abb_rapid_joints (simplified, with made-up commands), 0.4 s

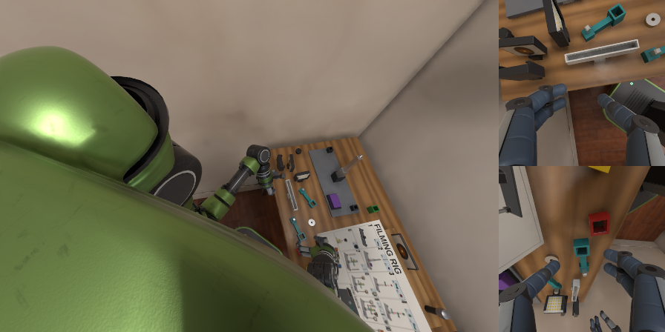R joints -22 -42 116 -35 -37 -95, 275 -149 80, 22 34 -91, -84 54 0, 64, tips 0 -41 145, 12 40 146, -12 40 146. L joints -1 -10 104 35 -110 29, 405 121 112, 32 -26 -91, -84 -52 -15, 46, tips 0 32 145, 12 -30 146, -12 -30 146. Torso joints 757. Base. Camera 81 36 962, 35 25 -90, 58 -81 0
T_ROB_R: MoveAbsJ [-21.6,-42.4,115.9,-34.7,-36.7,-95.4], v10, fine, tool0;
T_ROB_R: g_MoveTo 64.2;
T_ROB_R: Set_thumb [0.0,-41.4,145.5];
T_ROB_R: Set_index [11.5,39.9,146.5];
T_ROB_R: Set_middle [-11.5,39.9,146.5];
T_ROB_L: MoveAbsJ [-0.7,-10.5,103.8,34.9,-109.5,29.4], v10, fine, tool0;
T_ROB_L: g_MoveTo 45.5;
T_ROB_L: Set_thumb [0.0,32.3,145.4];
T_ROB_L: Set_index [11.5,-30.3,146.3];
T_ROB_L: Set_middle [-11.5,-30.3,146.0];
Set_torso [757.3];
Set_base [0.0,0.0,0.0];

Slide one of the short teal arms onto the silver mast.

T_ROB_R: MoveAbsJ [-26.8,-38.6,108.2,-41.5,-36.7,-84.9], v80, fine, tool0;
T_ROB_R: g_MoveTo 53.7;
T_ROB_R: Set_thumb [0.0,-36.4,145.5];
T_ROB_R: Set_index [11.5,34.9,146.5];
T_ROB_R: Set_middle [-11.5,34.9,146.5];
T_ROB_L: g_MoveTo 45.4;
T_ROB_L: Set_index [11.5,-30.5,146.2];
T_ROB_L: Set_middle [-11.5,-30.4,146.0];
Set_base [0.0,-0.1,0.0];
